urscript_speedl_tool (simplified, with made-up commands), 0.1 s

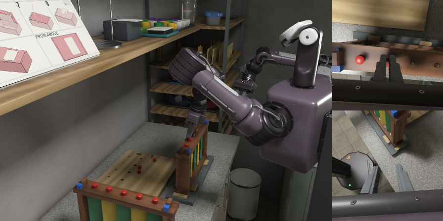R 358 534 1458, -47 79 -40, -65 0 76, 30. L 99 577 1174, -23 97 8, 34 0 94, 5. Base. Camera 828, 0 37 93, 100 0 0

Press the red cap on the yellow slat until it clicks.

right: speedl(in_tool([-0.002, -0.003, -0.002, 0.00, 0.00, 0.00]), a=5)
right: rq_move(184)
left: speedl(in_tool([0.117, -0.021, 0.004, -0.10, 0.06, 0.22]), a=5)
left: rq_move(181)
set_base([0.000, 0.000, 0.00])
